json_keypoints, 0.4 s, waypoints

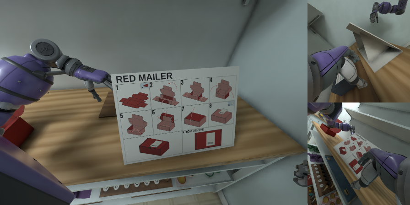R 351 -241 127, 16 47 -87, 27 83 50, 67, tips 15 6 124, 21 88 126, 4 88 125, -13 88 121. L 408 355 137, 10 -23 -97, -43 87 -25, 75, tips 15 -2 124, 21 -92 125, 4 -92 125, -13 -93 122. Base. Head 26 40. Camera 182 37 394, 69 33 -64, 43 -90 0
{"right": {"points": [331.4, -297.1, 230.9, 339.2, -276.6, 105.2, 362.5, -205.1, 148.2], "thumb": [14.5, 6.2, 124.3], "index": [20.7, 87.9, 125.6], "middle": [3.8, 87.7, 124.9], "ring": [-12.9, 88.2, 121.1]}, "left": {"points": [395.4, 382.6, 253.4, 387.2, 395.8, 125.3, 428.0, 313.3, 149.5], "thumb": [15.0, -1.9, 124.3], "index": [21.4, -92.0, 125.4], "middle": [3.9, -92.1, 125.3], "ring": [-13.0, -92.5, 121.7]}, "base": [0.0, 0.0, 0.000], "head": [0.449, 0.699]}

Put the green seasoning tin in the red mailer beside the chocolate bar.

{"right": {"points": [331.1, -297.6, 230.8, 338.9, -276.9, 105.2, 362.1, -205.6, 148.2], "thumb": [14.6, 6.0, 124.2], "index": [20.5, 87.7, 125.6], "middle": [3.8, 87.8, 125.0], "ring": [-12.8, 88.4, 121.1]}, "left": {"points": [484.6, 383.7, 248.7, 481.8, 391.4, 119.6, 512.4, 304.7, 150.1], "thumb": [14.9, -0.2, 124.3], "index": [21.4, -92.6, 125.4], "middle": [3.9, -93.0, 125.3], "ring": [-12.9, -93.1, 121.7]}, "base": [-0.1, 0.1, 0.000]}
